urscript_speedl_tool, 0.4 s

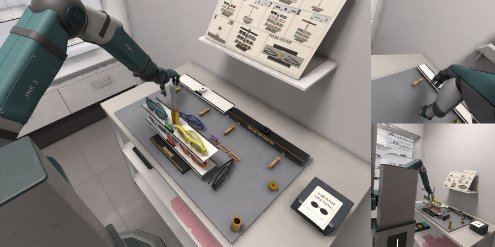R -94 598 819, 2 98 20, 55 -18 81, 64, tips 15 8 124, 21 86 126, 4 86 125. Base. Camera 712, -2 71 70, 100 3 0

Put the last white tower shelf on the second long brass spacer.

speedl(in_tool([-0.145, 0.226, 0.062, -0.15, 0.45, 0.82]), a=5)
rq_move(85)
set_thumb([0.000, 0.000, 0.000])
set_index([0.000, 0.000, 0.000])
set_middle([0.000, 0.000, 0.000])
set_base([0.000, 0.000, 0.000])
